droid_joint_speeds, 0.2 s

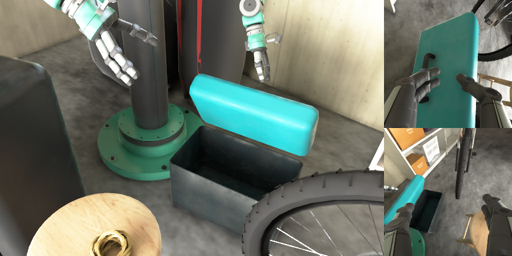R joints 52 13 26 35 34 5 -55, 484 -401 788, 66 40 -64, 49 -87 -4, 126, tips 0 -75 146, 12 74 147, -12 74 147. L joints -2 25 25 36 -30 -19 84, 500 106 524, 52 -29 -80, 25 -85 47, 30, tips 0 24 146, 12 -23 147, -12 -23 146. Camera 988 -799 1114, -52 57 -63, 74 67 0

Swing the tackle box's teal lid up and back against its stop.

[0.00, 0.00, 0.00, 0.00, 0.00, 0.00, 0.00, 0.00, 0.000, 0.000, 0.000, 0.000, 0.000, 0.000, 0.000, 0.000, 0.000, -0.56, -0.23, -0.20, -0.01, 1.09, 0.16, -0.23, 0.76, 0.000, 0.000, 0.000, 0.000, 0.000, 0.000, 0.000, 0.000, 0.000]
